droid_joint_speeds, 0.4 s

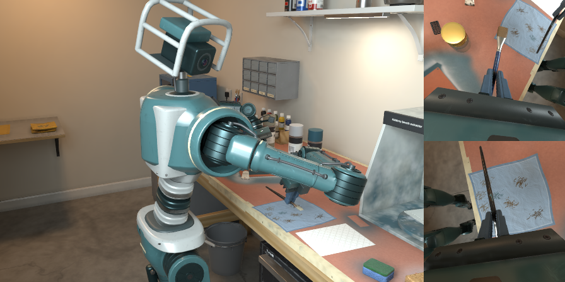R joints 70 43 -87 113 81 -61 -21, 397 -55 82, 1 45 -89, 100 -1 1, 10. L joints 73 63 -79 99 102 -63 -42, 491 239 138, 16 -49 -86, -95 -31 0, 10. Torso joints 501. Base. Camera -397 -1104 668, 41 87 -28, 90 -43 -1

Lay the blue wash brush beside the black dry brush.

[-0.19, -0.09, -0.17, -0.16, -0.22, 0.24, -0.04, 0.93, 0.00, 0.00, 0.00, 0.00, 0.00, 0.00, 0.00, 0.93, 0.000, 0.000, 0.000, 0.000]
